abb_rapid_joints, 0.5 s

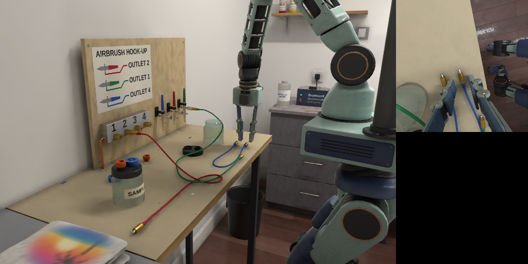R joints -11 31 -29 130 33 27 36, 381 -90 45, -1 0 -100, -98 -18 1, 28. Torso joints 377. Base. Camera -136 971 407, 55 -79 -29, -82 -57 0
MoveAbsJ [-11.2,30.8,-28.6,129.8,32.8,26.6,35.8], vmax, fine, tool0;
g_MoveTo 28.5;
Set_torso [377.3];
Set_base [0.0,0.0,0.0];

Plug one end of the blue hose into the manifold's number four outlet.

MoveAbsJ [-7.4,34.1,-24.4,129.6,36.3,22.9,32.4], vmax, fine, tool0;
